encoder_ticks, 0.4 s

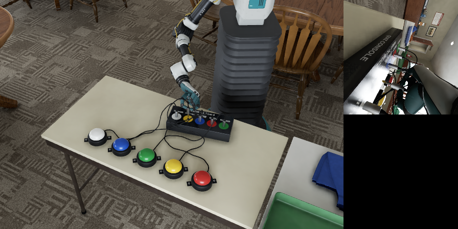R joints -5 36 101 64 -25 -102, 525 -379 118, 84 -32 -44, 37 93 3, 3, tips 18 35 106, 19 59 108, 7 46 62, -10 43 56, -22 42 51. Torso joints 387. Base. Camera 1829 -487 1315, -73 2 -68, 2 100 0
1992,2463,3201,2775,1758,890,3,18,35,106,19,59,108,7,46,62,-10,43,56,-22,42,51,387,0,0,2048

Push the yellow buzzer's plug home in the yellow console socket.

1996,2452,3200,2747,1746,896,0,18,39,105,19,55,106,7,46,62,-10,43,56,-21,42,51,387,0,0,2048
